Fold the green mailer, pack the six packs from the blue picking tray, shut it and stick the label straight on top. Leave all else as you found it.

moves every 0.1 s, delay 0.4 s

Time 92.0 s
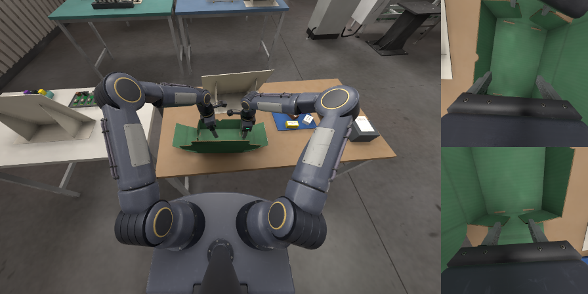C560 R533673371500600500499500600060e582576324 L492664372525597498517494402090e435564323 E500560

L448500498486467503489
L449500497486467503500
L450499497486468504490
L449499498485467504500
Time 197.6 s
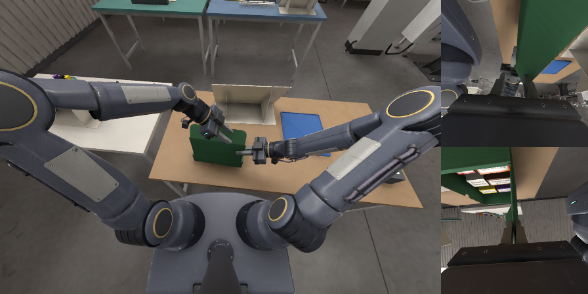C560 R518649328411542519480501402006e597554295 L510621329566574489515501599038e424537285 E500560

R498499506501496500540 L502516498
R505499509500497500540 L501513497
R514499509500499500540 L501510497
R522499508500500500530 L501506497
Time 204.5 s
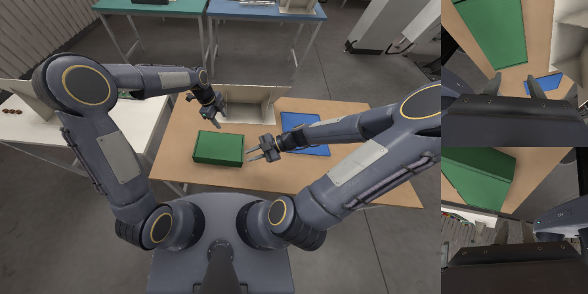C560 R530646320424564491528521406026e589544287 L499631355538592496546485588056e438543302 E500560

R542476490514473484505 L432486461505526509500
R542476491514474484500 L433485462506526509500
R541476492514474483505 L434485462506526509500
R542475492514473483500 L434485462505526509500
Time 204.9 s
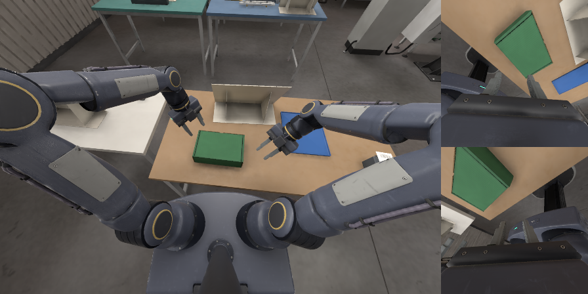C560 R544634317447583482565526429036e582535270 L472625340525597493576485563053e426535283 E500560

R541475493513473483504 L436485464505525509497
R540475494513475484500 L444487469505522508500
R536477495512477486500 L455490474504518507500
R524485496507485490500 L472494484502512504500
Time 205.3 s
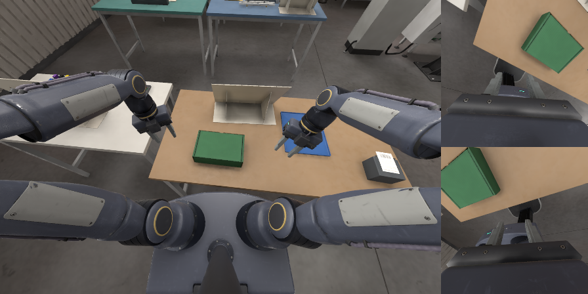C560 R561624314475596486591519463046e579532255 L445619325511599495595491530053e421532260 E500560

L489497494500505502500
R501501500500499499500
hold
R500500499 L500500499
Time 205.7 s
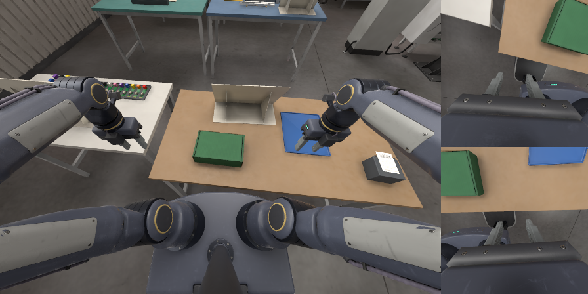C560 R577614312498600500600502498050e576532239 L424614313501600500600499502050e422533239 E500560

hold
hold
B500497502
B500489508
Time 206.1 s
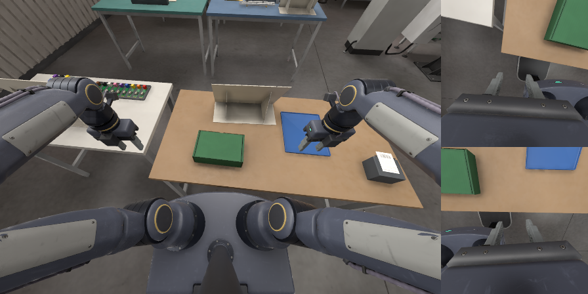C560 R578614312500600500600500500050e576533237 L423613313500600500600500500050e423533237 E500560

B499478517
B499466526
B500454535
B500445542
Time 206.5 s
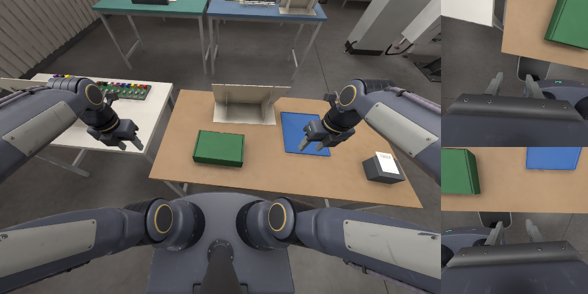C560 R578614312501600500600499500050e576533237 L423614313500600500600500500050e423533238 E500560

B500439547
L500500500 B500434550
B501432551
B501432552
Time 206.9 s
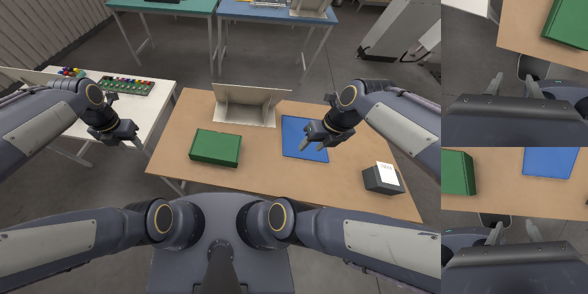C560 R578614312501600500600499500050e574533236 L423614313500600500600500500050e421533239 E500560

B500434550
B500438548
B500446541
B500454535
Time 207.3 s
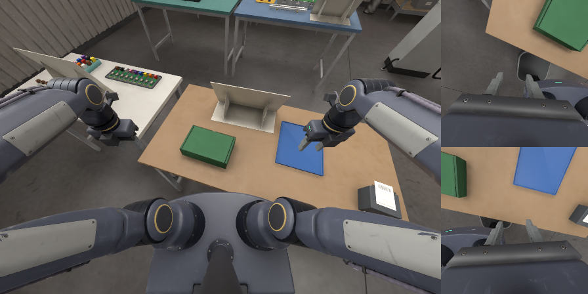C560 R578614312500600500600500500050e572533236 L423614313500600500600500500050e419533239 E500560

B499465526
B499477518
B500489508
hold
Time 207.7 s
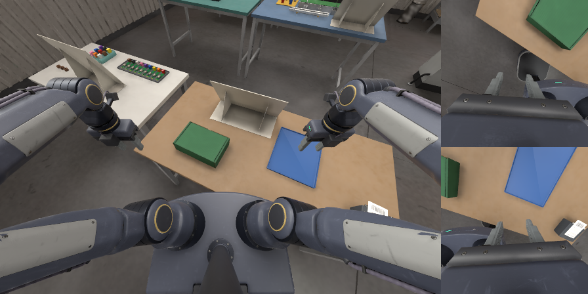C560 R578614312500600500600500500050e573533236 L422613313500600500600500500050e420533239 E500560

hold
hold
hold
R517507493
